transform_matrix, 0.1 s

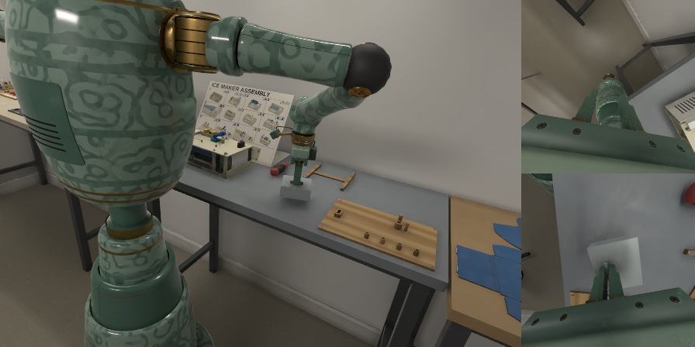R 324 -369 936, -1 0 -100, 94 34 -1, 5. L 254 387 1023, 0 0 -100, 61 -79 0, 38. Base. Camera -461 -666 1332, 80 43 -42, 50 -86 7
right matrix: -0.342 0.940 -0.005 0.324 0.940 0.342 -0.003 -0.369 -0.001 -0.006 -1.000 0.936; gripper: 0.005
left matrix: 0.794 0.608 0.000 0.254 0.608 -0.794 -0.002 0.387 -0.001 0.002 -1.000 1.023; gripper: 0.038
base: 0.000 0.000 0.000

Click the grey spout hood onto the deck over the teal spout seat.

right matrix: -0.301 0.954 -0.009 0.331 0.954 0.300 -0.011 -0.331 -0.008 -0.012 -1.000 0.975; gripper: 0.000
